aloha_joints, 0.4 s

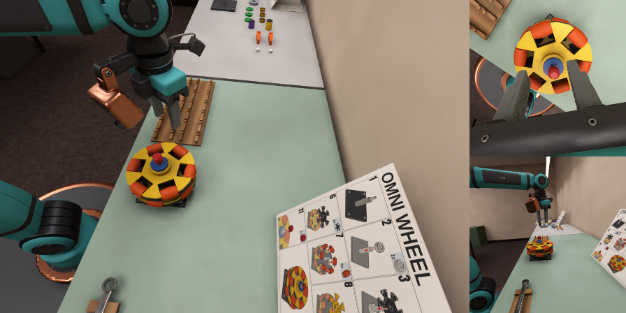R joints -16 -18 110 0 88 146, 456 112 222, 0 0 -100, 77 -64 0, 44. Camera 590 -260 581, 3 60 -80, 100 2 5
[-0.277, -0.312, 1.917, -0.003, 1.537, 2.544, 0.40]

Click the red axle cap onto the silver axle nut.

done
